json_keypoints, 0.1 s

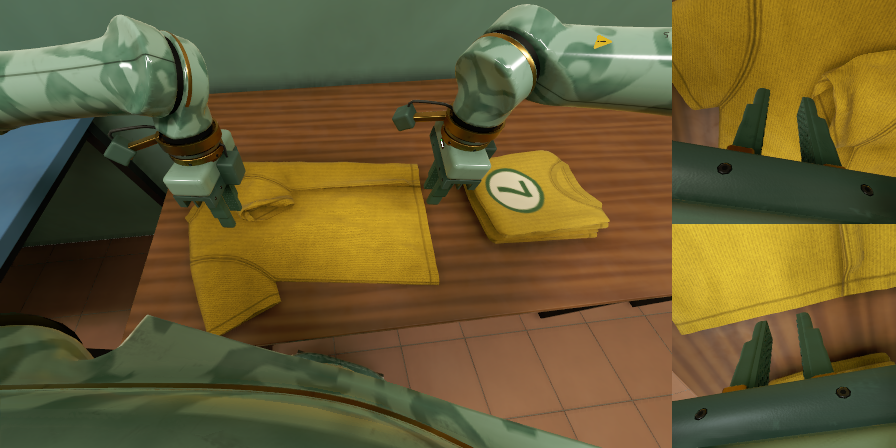R 489 -88 84, 0 0 -100, 98 20 0, 24. L 358 241 86, -14 -2 -99, 97 20 -14, 26. Base. Head 14 60. Camera 191 16 423, 48 12 -87, 24 -97 0
{"right": {"points": [488.3, -88.2, 204.5, 467.5, -92.4, 84.4, 510.2, -83.6, 84.6]}, "left": {"points": [374.4, 243.5, 205.1, 380.6, 245.5, 83.1, 335.7, 236.0, 89.4]}, "base": [0.0, 0.0, 0.000], "head": [0.244, 1.047]}

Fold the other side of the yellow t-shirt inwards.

{"right": {"points": [488.3, -88.1, 204.4, 467.5, -92.4, 84.3, 510.2, -83.6, 84.5]}, "left": {"points": [374.2, 243.2, 204.6, 380.3, 245.2, 82.5, 335.5, 235.8, 88.9]}, "base": [-1.7, -0.1, 0.003], "head": [0.241, 1.046]}
